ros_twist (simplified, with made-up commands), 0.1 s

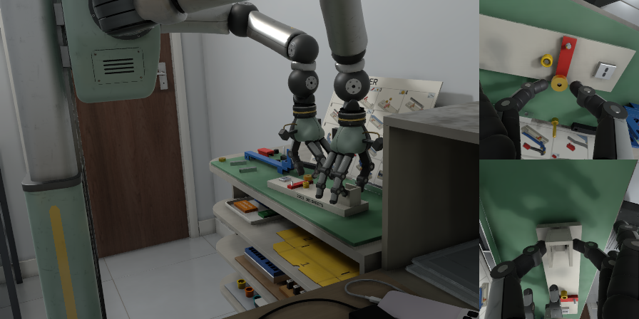R 530 -182 850, 0 0 -100, -95 -30 0, 30, tips 0 -24 145, 23 78 145, 0 24 146, -23 78 145. L 499 4 845, 2 0 -100, -41 91 -1, 29, tips 0 24 145, 23 -103 129, 0 -23 146, -23 -103 129. Base. Camera 30 -1125 1203, 24 94 -25, 96 -26 -6

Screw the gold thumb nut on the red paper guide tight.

right_twist: {linear: {x: 0.000, y: 0.000, z: 0.000}, angular: {x: 0.00, y: 0.00, z: 0.00}}
right_gripper: {position: 0.016}
right_thumb: {thumb_x: 0.000, thumb_y: 0.000, thumb_z: 0.000}
right_index: {index_x: 0.000, index_y: 0.000, index_z: 0.000}
right_middle: {middle_x: 0.000, middle_y: 0.000, middle_z: 0.000}
right_ring: {ring_x: 0.000, ring_y: 0.000, ring_z: 0.000}
left_twist: {linear: {x: 0.000, y: 0.000, z: 0.000}, angular: {x: -0.04, y: 0.01, z: 2.07}}
left_gripper: {position: 0.029}
left_thumb: {thumb_x: 0.000, thumb_y: 0.000, thumb_z: 0.000}
left_index: {index_x: 0.000, index_y: 0.000, index_z: 0.000}
left_middle: {middle_x: 0.000, middle_y: 0.000, middle_z: 0.000}
left_ring: {ring_x: 0.000, ring_y: 0.000, ring_z: 0.000}
cmd_vel: {linear: {x: 0.000, y: 0.000}, angular: {z: 0.00}}
